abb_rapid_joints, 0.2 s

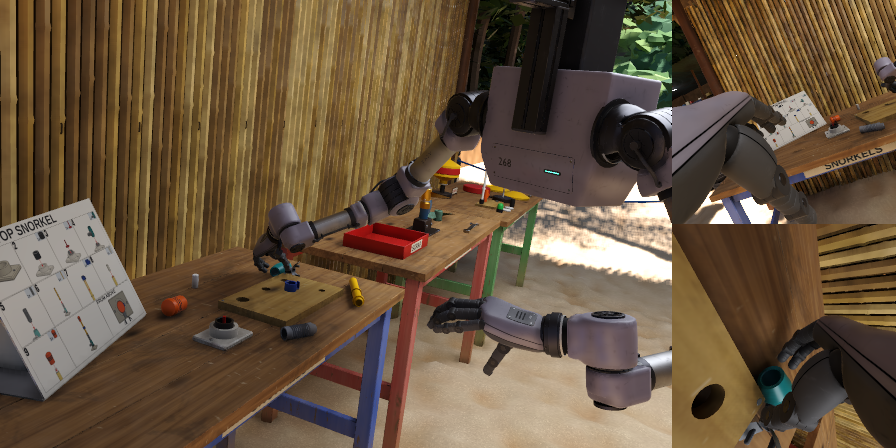R joints -10 45 73 3 -75 41, 248 -716 35, -61 -22 -76, 54 -82 -20, 57, tips 15 11 124, 24 83 125, 5 83 125, -11 40 66, -27 37 59. L joints -13 32 101 -72 57 108, 389 182 202, 17 -64 -75, -52 59 -62, 96, tips 15 12 123, 26 -105 124, 5 -106 125, -16 -106 122, -40 -102 103. Torso joints 489. Base. Camera 1113 832 587, -55 -80 -22, -83 54 11
T_ROB_R: MoveAbsJ [-9.6,44.5,72.6,2.9,-75.0,41.2], vmax, fine, tool0;
T_ROB_R: g_MoveTo 57.3;
T_ROB_R: Set_thumb [15.1,10.6,124.5];
T_ROB_R: Set_index [23.7,82.8,125.5];
T_ROB_R: Set_middle [5.0,83.0,125.2];
T_ROB_R: Set_ring [-11.3,40.1,66.0];
T_ROB_R: Set_little [-27.0,37.4,59.5];
T_ROB_L: MoveAbsJ [-12.7,32.3,101.3,-71.8,56.7,108.4], vmax, fine, tool0;
T_ROB_L: g_MoveTo 96.0;
T_ROB_L: Set_thumb [15.0,12.0,123.1];
T_ROB_L: Set_index [25.9,-105.4,124.4];
T_ROB_L: Set_middle [5.0,-106.2,125.3];
T_ROB_L: Set_ring [-16.1,-106.4,121.7];
T_ROB_L: Set_little [-39.7,-102.0,103.2];
Set_torso [489.1];
Set_base [0.0,0.0,0.0];

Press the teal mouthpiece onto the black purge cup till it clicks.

T_ROB_R: MoveAbsJ [-9.7,44.0,71.6,2.4,-73.7,41.4], vmax, fine, tool0;
T_ROB_R: g_MoveTo 57.4;
T_ROB_R: Set_thumb [15.4,10.0,124.5];
T_ROB_R: Set_index [23.8,82.7,125.5];
T_ROB_R: Set_middle [5.0,82.8,125.2];
T_ROB_R: Set_ring [-11.5,40.3,65.2];
T_ROB_R: Set_little [-27.2,37.3,59.3];
